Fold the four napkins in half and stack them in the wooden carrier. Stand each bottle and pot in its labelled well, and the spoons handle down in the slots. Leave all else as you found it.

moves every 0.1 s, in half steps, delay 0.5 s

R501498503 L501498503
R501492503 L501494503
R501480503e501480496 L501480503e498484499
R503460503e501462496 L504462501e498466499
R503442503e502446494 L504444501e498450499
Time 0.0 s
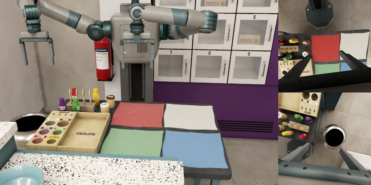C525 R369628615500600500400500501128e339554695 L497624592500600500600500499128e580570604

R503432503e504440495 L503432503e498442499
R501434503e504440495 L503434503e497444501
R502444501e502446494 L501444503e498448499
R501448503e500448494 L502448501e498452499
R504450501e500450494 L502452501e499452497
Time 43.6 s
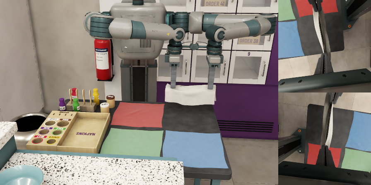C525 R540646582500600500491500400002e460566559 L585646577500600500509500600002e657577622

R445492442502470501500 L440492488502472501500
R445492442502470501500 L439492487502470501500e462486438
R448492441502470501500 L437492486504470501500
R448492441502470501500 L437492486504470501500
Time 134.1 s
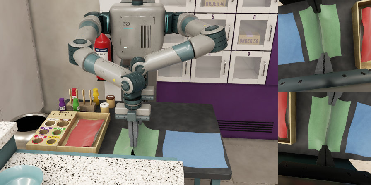C525 R493669493500600500599500488002e436591556 L499669536500600499401500513002e578577555

R434440526502498511500 L432440525502498511500
R420458529503498514500e450470508 L418460528503498514500
R411476530502498516500e445476509 L409476529503498514500
R409484531502498516500e443482510 L407484530502498516500
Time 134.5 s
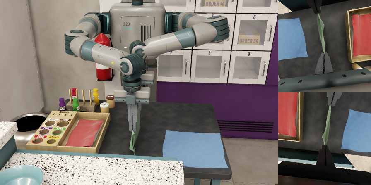C525 R493652494500600500599500487002e433580556 L498652537499600500401499513002e579567557

R408488533503498514500e443486510 L406488532501498515500
R408488533502498516500 L406488532501498515500
R409486531502500516500 L406488532501498515500
R410488532502500516500 L406488532502498518500
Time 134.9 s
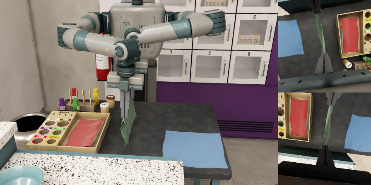C525 R483641498494600501599506488002e425574556 L488641541494600501401494512002e575562557

R409490531502500516500 L406490532502500518500
R409492529502498516500 L407490530502498518500
R407494528502498516500e450490517 L406494528501498515500
R408496527502498516500e449490521 L404496525501498515500
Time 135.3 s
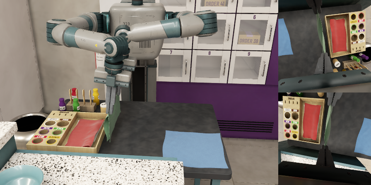C525 R468638502486599502598514489002e414570559 L473638545486599502402486511002e566562555

R407500524502500516500e454494519 L405502523501500515500
R407506519502500516500e453500521 L406506521502500518500
R406510515502500516500 L405510517502500518500
R409514514502500516500 L407514513500500517500
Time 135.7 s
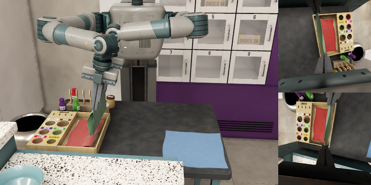C525 R453637507477597502597523490002e404568562 L457637550477597503403477510002e557564555

R414514512501500515500 L414516512501500515500
R422514513501500513500 L423514511499500513500
R434510509500500511500 L437510508500500511500
R448508508501500509500 L448508508501500509500
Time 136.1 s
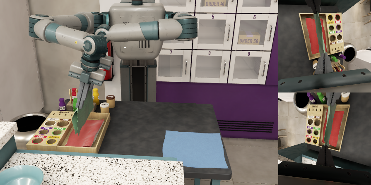C525 R437637511469595503594531491002e394567566 L440637554469595504405469509002e546567555

R461506506 L462506504501498509500
R476504506500500504500 L474504505
R488502504 L488502504
hold
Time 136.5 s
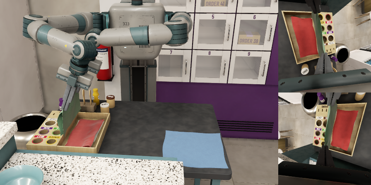C525 R421640513461592504592539491002e387568569 L425640556461592505408461509002e536572556

hold
hold
hold
hold
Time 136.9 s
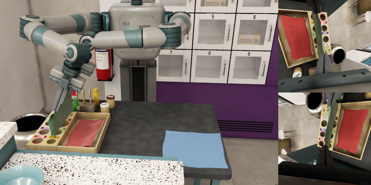C525 R414641514458590505590543491002e383569571 L417642557457590505410457508002e531575556

hold
R503496503 L503496503
hold
hold
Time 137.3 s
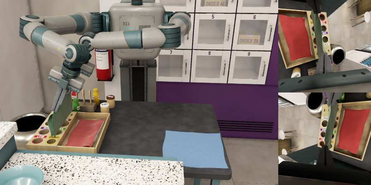C525 R413642514457590505590543491002e383569571 L417642557457590505410456508002e531576557

hold
hold
hold
hold
